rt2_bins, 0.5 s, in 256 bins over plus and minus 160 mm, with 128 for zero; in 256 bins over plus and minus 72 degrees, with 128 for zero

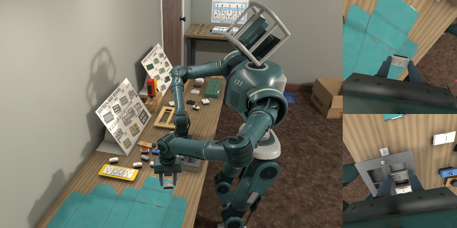R 372 35 59, 1 0 -100, 95 -31 1, 44. L 447 309 140, 0 0 -100, -100 0 0, 44. Base. Camera 467 1213 1047, -4 -85 -53, -100 5 -2

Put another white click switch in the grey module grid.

0 128 128 130 128 128 128 119 128 128 128 128 128 128 185 128 128 128
